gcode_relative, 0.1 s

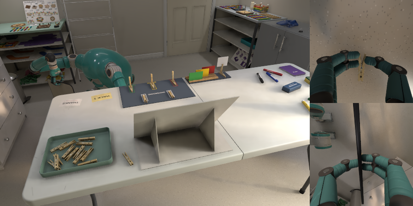R 460 -105 641, -1 0 -100, 100 7 -1, 1, tips 0 -11 129, 12 7 130, -12 7 131. L 418 301 42, 1 0 -100, -91 41 -1, 10, tips 0 15 129, 12 -12 130, -12 -12 130. Base. Camera 1310 1354 1451, -70 -44 -57, -52 86 -3

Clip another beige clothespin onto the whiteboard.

T1 G91 G1 X0.0 Y0.0 Z0.0 A0.0 B0.0 C0.0 S0.0
T2 G91 G1 X-11.9 Y-13.1 Z6.4 A0.0 B0.0 C0.0 S0.0
